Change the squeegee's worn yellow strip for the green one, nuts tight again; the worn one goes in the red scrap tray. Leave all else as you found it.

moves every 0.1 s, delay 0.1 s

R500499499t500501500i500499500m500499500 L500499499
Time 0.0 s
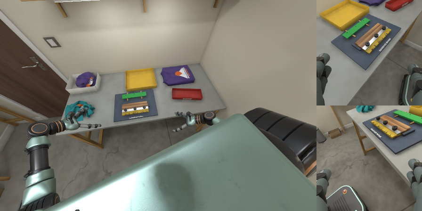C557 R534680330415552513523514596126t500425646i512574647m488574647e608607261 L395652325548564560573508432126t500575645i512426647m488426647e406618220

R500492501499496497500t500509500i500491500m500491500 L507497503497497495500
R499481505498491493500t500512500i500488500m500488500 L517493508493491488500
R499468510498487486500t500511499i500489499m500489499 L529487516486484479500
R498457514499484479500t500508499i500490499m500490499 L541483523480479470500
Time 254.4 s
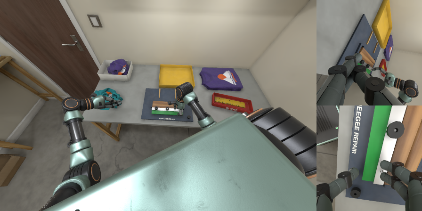C557 R538668346500600500473500596035t500473645i512526646m488526647e577624278 L438635348569550552540413530000t500473640i512479656m488482654e430620246

R528500492500446500500 Lm500504500
R527500492500446500500
R526500492500447500500 Li500506498
R525500492500450500500 Lm500505498
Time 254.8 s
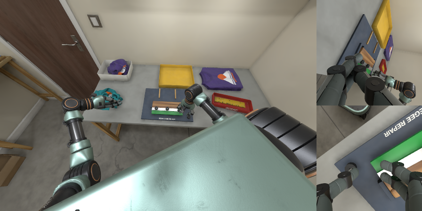C557 R550668342500600500412500548035t500473645i512526646m488526647e595616277 L438635348569550552540413530000t500474640i512480655m488482655e430620246

R522499493500456500500
R516499495500468500500 Li500505499
R508499497500484500500 Li500505500
hold
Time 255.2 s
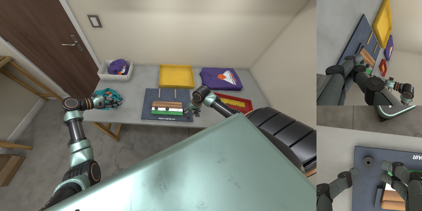C557 R560669340500600500401500483035t500473645i512526646m488526647e609604278 L438635348569550552540413530000t500473640i512480655m488482654e430620246

Li500506500
Lm500504498
hold
R500500499 Lm500504499
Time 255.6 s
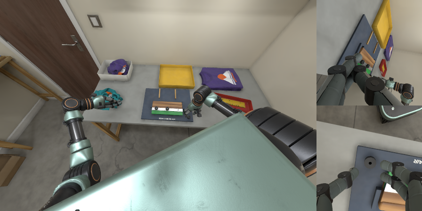C557 R560669340500600500402500482035t500473645i512526646m488526647e609604277 L438635348569550552540413530000t500473640i512479656m488483653e430620246

R500506499 Li500507498
R500512498 Lm500504500
R499517498 Lm500504501
R499519498 Li500506498
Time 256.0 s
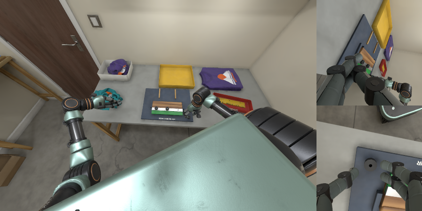C557 R560673340500600500402500482035t500473645i512526646m488526647e607606276 L438635348569550552540413530000t500473640i512480655m488482654e430620246

R500516498
R500510499 Lm500505499
R500505499 Li500505499
Li500505500m500505498
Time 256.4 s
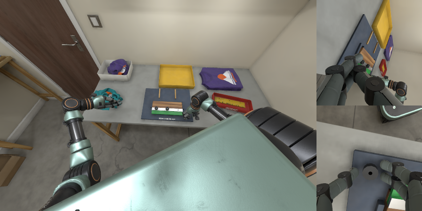C557 R560679340500600500402500482035t500473645i512526646m488526647e603611273 L438635348569550552540413530000t500473640i512481655m488482655e430620246

hold
Rt500503500i500497500m500496500 Li500506500
Rt500505500i500489500m500489500
Rt500505500m500495500
Rt500505500i500495500m500494500
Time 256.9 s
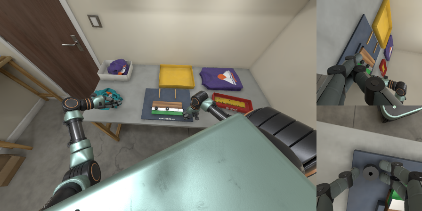C557 R560679340500600500402500482029t500476645i512523647m488523647e603611273 L438635348569550552540413530000t500473640i512480656m488482654e430620246

Rt500505500i500497500m500496500 Li500506498m500504498
Rt500502499i500498499m500497499
Rt500515493i500487495m500488495 Li500506498m500504499
Rt500526487i500479491m500479491
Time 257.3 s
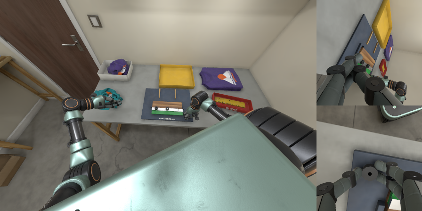C557 R560679340500600500402500482019t500480646i512517647m488518647e603611273 L438635348569550552540413530000t500473640i512480655m488483653e430620246

Rt500528485i500477490m500477490 Lt500494496i500506498m500504500
Rt500528484i500477489m500477489 Lt500494495m500504501
Rt500527486 Lm500504500
Rt500523489i500481492m500481492 Lt500495496i500505500
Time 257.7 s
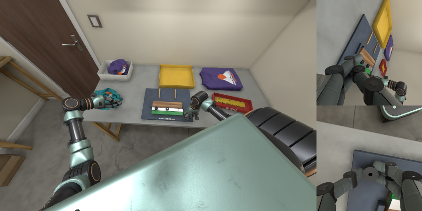C557 R560679340500600500402500482014t500484643i512514646m488515646e603611273 L438635348569550552540413530000t500473640i512481654m488481654e430620246

Rt500521490i500482492m500482492 Lt500494496i500505500
R500497499
R500488499 Li500506500m500504498
R499478499500499500500
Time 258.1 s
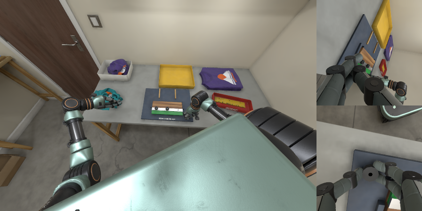C557 R560678340500600500402500482014t500483644i512514646m488515646e603610273 L438635348569550552540413530000t500473640i512480655m488482654e430620246

R496472501500494500500 Lt500495496i500506500
R492472504500486500500
R487477508500471500500 Li500507499m500504500
R483486511500457500500 Lt500494495i500507498
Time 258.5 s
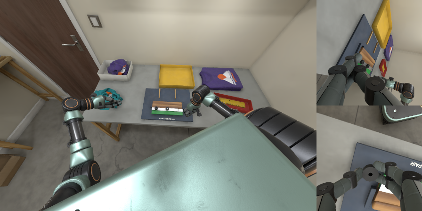C557 R557667341500600500406500467014t500483644i512514646m488515646e606606277 L438635348569550552540413530000t500474640i512479656m488483653e430620246

R480492513500451500500t500523489i500480492m500481492 Lm500504501
R479494513500450500500t500526487i500478490m500478490 Li500506498
R478494513501449500500t500529484i500475488m500475488 Lm500504500
R478494513501449499500t500530483i500474487
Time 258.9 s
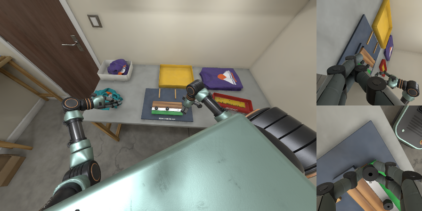C557 R548664348499600500460500408014t500484644i512514646m488515646e591616282 L438635348569550552540413530000t500474640i512481655m488482655e430620246

R479494513500451499500t500529484i500475488 Lm500504499
R481494512500455500500 Li500505500
R487495508500468500500 Lm500504498
R494497503501485500500
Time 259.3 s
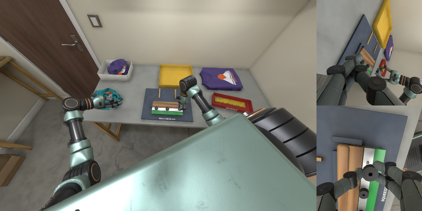C557 R541662353500600500517500402014t500484644i512514646m488515646e581620285 L438635348569550552540413530000t500474640i512480655m488482655e430620246

Rt500526486i500477489m500478489
Rt500521490i500482492m500482492
Rt500519492i500483493m500483493 Lm500503500
R501505499t500520491 Li500506498
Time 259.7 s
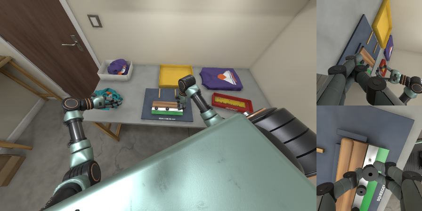C557 R540662354500600500525500403014t500483644i512514646m488515646e578621286 L438635348569550552540413530000t500474640i512480656m488483654e430620246

R501514499i500482492 Lm500504501
R501518498
R501516498
R501512499500500500500 Li500505500
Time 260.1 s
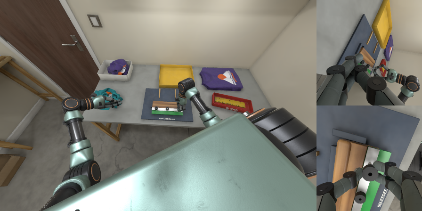C557 R540668353500600500525500403014t500483644i512514646m488515646e578622284 L438635348569550552540413530000t500474640i512481655m488482655e430620246

R500508499t500520491i500483493m500484493 Lm500505498
R500504500 Li500505500
R500501499 Lt500493495m500504498
hold
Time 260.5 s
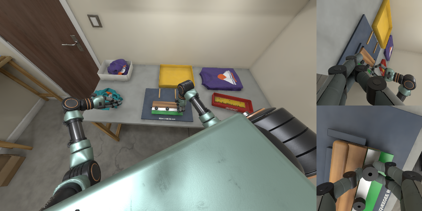C557 R540671353500600500525500403014t500483644i512514646m488515646e577622283 L438635348569550552540413530000t500474640i512480656m488483654e430620246

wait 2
R500500499 Li500506498
R500502499 Lm500504500
R500503499 Lm500504501
R500503499500504500500 Lm500504500
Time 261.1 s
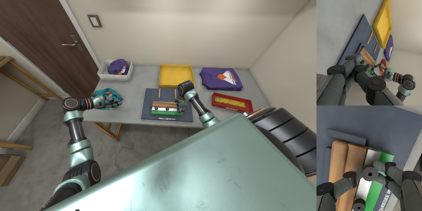C557 R540672353500600500525500403014t500483644i512514646m488515646e576623283 L438635348569550552540413530000t500474640i512481655m488482655e430620246

R501501499500524500500
R501500499500545500500t500524488i500481491m500481492
R501500499500555500500 Li500505500m500504498
R502500499500558500500t500525487i500480490m500480491
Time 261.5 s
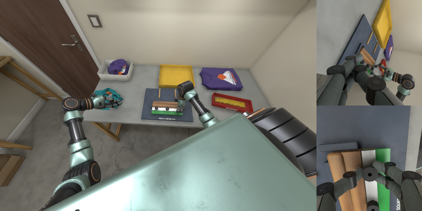C557 R540673353500600500470500405014t500483644i512514645m488515646e577623283 L438635348569550552540413530000t500474640i512481655m488482655e430620246

R502500499500557500500t500528485i500478489m500478490 Li500505500
R502500498500557500500m500477489
R501500498501558500500t500528485i500477489
R501500498500558499500 Li500506499
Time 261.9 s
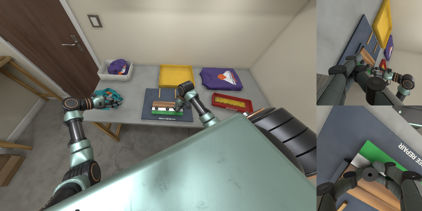C557 R541673353500600500413500450014t500483644i512513645m488515645e577622283 L438635348569550552540413530000t500474640i512480656m488483654e430620246

R501500498500557500500 Li500506498m500504500
R501500498500557500500 Lm500504501
R501500498500557500500 Lm500504501
R501500498500558500500
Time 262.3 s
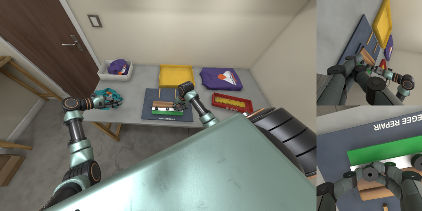C557 R541673353500600500410500543014t500483644i512513645m488515645e577623282 L438635348569550552540413530000t500474640i512481655m488482655e430620246

R501500498500557500500 Lm500505499
R501500498500557500500 Li500505500
R500500498500557500500 Lm500505498
R500500498499557500500 Li500505500
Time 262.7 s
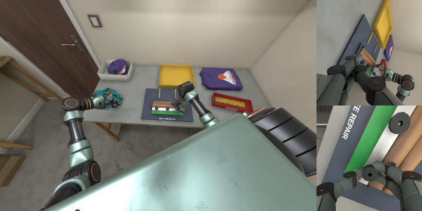C557 R540673353500600501473499596014t500483644i512513645m488515645e577623282 L438635348569550552540413530000t500474640i512480656m488482655e430620246

R500500498499557500500 Lm500504498
R500500498500558500500
R500500498500558500500 Li500506499
R500500498499557500500 Li500506498
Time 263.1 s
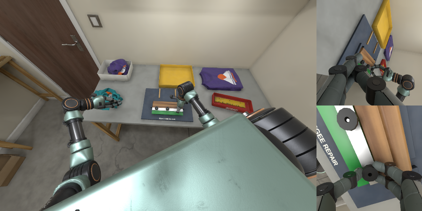C557 R540673353500600501555499583014t500483644i512513645m488515645e577623282 L438635348569550552540413530000t500474640i512480656m488483654e430620246

R500500498499556500500
R499500498500557500500 Lm500503500
R499500498500558500500 Li500505498m500504501
R500500498500558501500 Lm500504500
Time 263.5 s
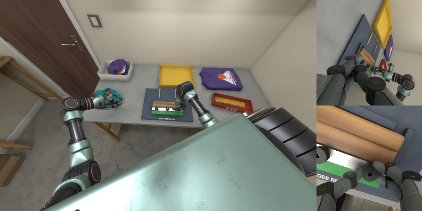C557 R540673353500600500599500514014t500483644i512513645m488515645e576623282 L438635348569550552540413530000t500474640i512481655m488482655e430620246

R500500498500558501500t500525488i500480491m500480492 Li500505499
R500500499500559500500t500511496i500491497m500492497
R500500499499557500500t500499500i500501500m500501500 Li500505500
R500500499500541501500t500498500i500502500m500502500 Li500505500m500504498
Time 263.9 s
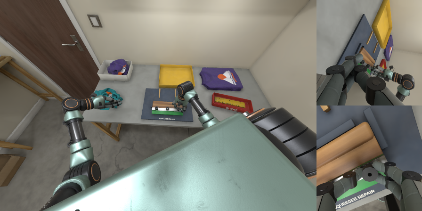C557 R540673354500600500575500434016t500482644i512514646m488516646e576623283 L438635348569550552540413530000t500474640i512481655m488482655e430620246

Rt500498500i500503500m500503500 Li500505500
R499500498500487500500t500498500i500503500m500503500
R498500498500460500500
R498499498500446500500t500498500i500502500 Li500506499m500503500
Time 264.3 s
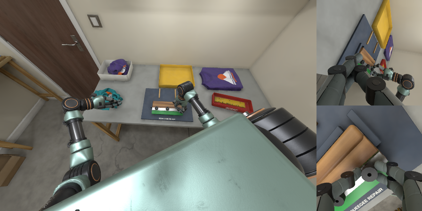C557 R540673353500600500577500436022t500479645i512517646m488519646e576623283 L438635348569550552540413530000t500474640i512480656m488483654e430620246

R499498498500443500500t500499500 Li500506498
R500498498500443500500t500501500 Lm500504501
R500499499500441500500i500499500 Lm500504500
R500499499500442500500
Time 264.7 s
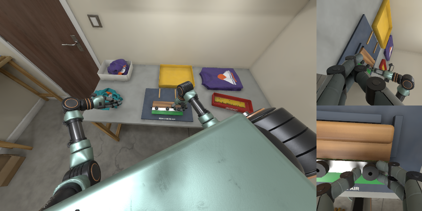C557 R540673353500600500597500525023t500479645i512519646m488520646e576623282 L438635348569550552540413530000t500474640i512481655m488482655e430620246

R500499498500442500500t500499500i500502500m500501500 Li500505500
R501498498500443500500t500499500 Lm500504498
R501498498500443500500m500501500 Li500505500
R501499499500443500500m500501500
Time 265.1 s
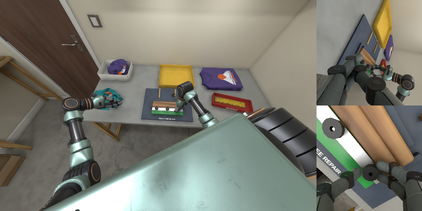C557 R540673353500600500553500585025t500478645i512521646m488520646e576623282 L438635348569550552540413530000t500474640i512480656m488482654e430620246

R501499499500444500500t500499501i500501501m500502501
R501499499500443500500t500498501i500502501 Li500506498
R501499499500443500500 Lm500503500
R501499499500442500500m500501500
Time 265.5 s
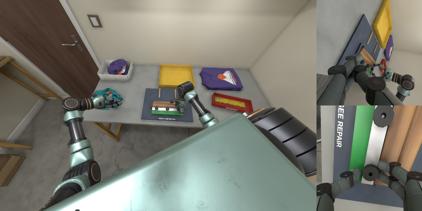C557 R540673353500600500472500596028t500477645i512522647m488522647e577623282 L438635348569550552540413530000t500474640i512481655m488483654e430620246

R500499500500442500500 Lm500504501
R500499500500442500500 Lm500504500
R500499500500443500500
R501499500500442500500 Li500505500
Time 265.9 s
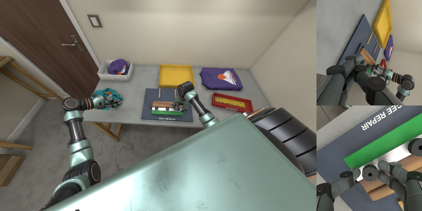C557 R541673353500600500409500542029t500477645i512523647m488523646e577623282 L438635348569550552540413530000t500474640i512481655m488482655e430620246

R500498500500442500500 Lm500504498
R500498500500443500500 Li500505500
R500499500500443500500
R499499500500442500500
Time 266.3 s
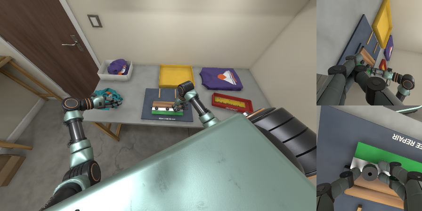C557 R541673353500600500409500459029t500477645i512523647m488523646e577623283 L438635348569550552540413530000t500474640i512480656m488483654e430620246

R499498500501442500500 Li500506499
R499498500501443500500 Li500506498
R499499499500442500500t500505500i500495500m500495500 Lm500504500
R499499499500442500500 Lm500504501
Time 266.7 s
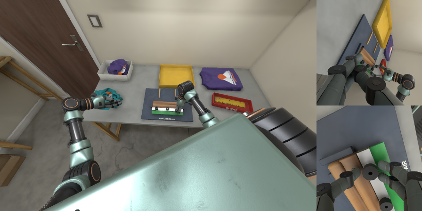C557 R540673354500600500471500404029t500477645i512523647m488523646e577623283 L438635348569550552540413530000t500474640i512481655m488483654e430620246

R499499499500453500500t500505500i500495500m500495500 Lm500504500
R499499499500476500500t500503499i500498499m500498499
Rt500516494i500488496m500489496
Rt500528485i500477490m500479491 Li500505500
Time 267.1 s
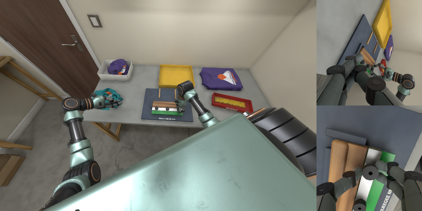C557 R540673354500600500525500403020t500481645i512518647m488518646e576623283 L438635348569550552540413530000t500474640i512481655m488482655e430620246

Rt500533480i500473487m500474488 Lm500504498
R500498499t500531482i500475488m500476489 Li500505500
Rt500530483
R500497498t500529484i500475489m500477490
R500496498i500476489 Li500506499m500503500
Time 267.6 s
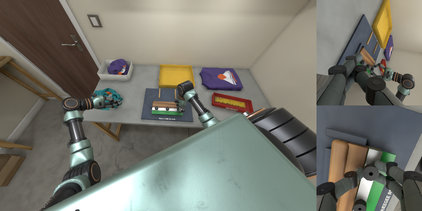C557 R540673354500600499524500403014t500484644i512516646m488516645e576623283 L438635348569550552540413530000t500474640i512480656m488483654e430620246

Rt500528484m500478490 Li500506498
Lm500504501
Rt500528485i500477490 Lm500504500
R500498499501502500500 Li500505498
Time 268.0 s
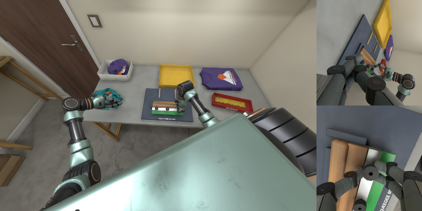C557 R540672353500600500524500403015t500484644i512516646m488516645e576623283 L438635348569550552540413530000t500474640i512481655m488482655e430620246

R500498499500521500500 Li500505499
R500498499500543500500 Lm500504498
R500498498500555500500 Li500505500
R500498498501557500500 Li500505500
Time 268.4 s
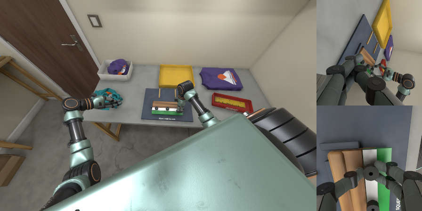C557 R540673354500600500472500404014t500484644i512516646m488516645e576623283 L438635348569550552540413530000t500474640i512481655m488483654e430620246

R500498498501557500500 Li500505500
R500498497500559500500
R500498497500557500500 Lm500503500
R500498497500556500500 Li500506499
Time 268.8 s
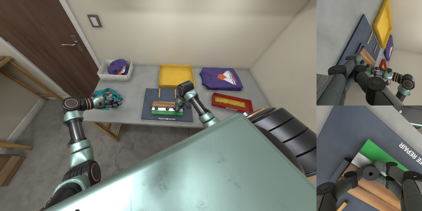C557 R540673353500600500414500448014t500484644i512516646m488516645e576623283 L438635348569550552540413530000t500474640i512480656m488483654e430620246

R500498497500558500500 Li500506498m500504501
R499498497500557500500t500527486m500479491 Lm500504500
R499498497500558500500
R499498498500559500500
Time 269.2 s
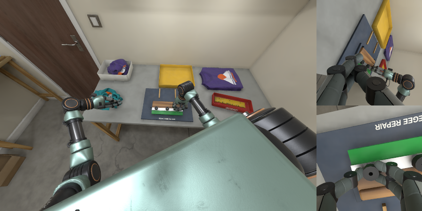C557 R540673353500600500408500540015t500484644i512516646m488516646e577623282 L438635348569550552540413530000t500474640i512481655m488482655e430620246

R499498498500558500500 Li500505500m500504498
R499498498500557500500
R498498498500557500500 Li500505500
R498498499500558500500
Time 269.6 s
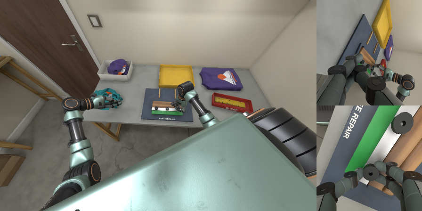C557 R540673353500600500461500592015t500484644i512516646m488516645e577623282 L438635348569550552540413530000t500474640i512480656m488483654e430620246

R498498499500557500500
R499498499500558500500t500526486i500478490m500480491 Li500506498m500503500
R499498499500557500500
R499498500500556500500 Lm500504501
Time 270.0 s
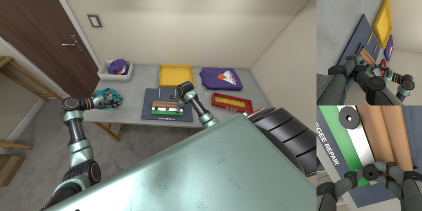C557 R540673353500600500554500584015t500484644i512516646m488516645e576623282 L438635348569550552540413530000t500474640i512481655m488482654e430620246

R499498500500556500500t500527486m500479491 Lm500504500
R499498500500557500500 Lm500504499
R499498500500557500500
R500498500500557500500 Li500505500
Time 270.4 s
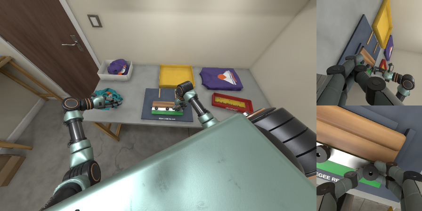C557 R539673353500600500597500526015t500484644i512516646m488516646e575623282 L438635348569550552540413530000t500474640i512481655m488482655e430620246

R500498500500557500500t500524488i500480492m500481493
R501498500500557500500t500511495i500491497m500491497 Lm500504498
R501497499500558500500t500499500i500501500m500501500
R500497499500542500500t500498500i500502500m500501500
